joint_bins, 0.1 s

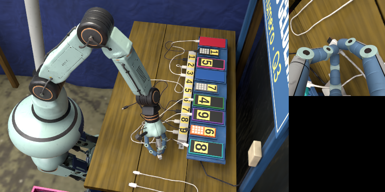R joints 19 24 124 104 -26 132, 375 -260 65, 9 -52 -85, -15 83 -53, 6, tips 0 -5 143, 14 2 147, -14 3 147. Torso joints 243. Base. Camera 238 -872 1232, 8 61 -78, 99 -15 -1

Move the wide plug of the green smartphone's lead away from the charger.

127 133 126 131 125 137 0 128 128 128 126 128 127 130 128 127 128 128 128 128
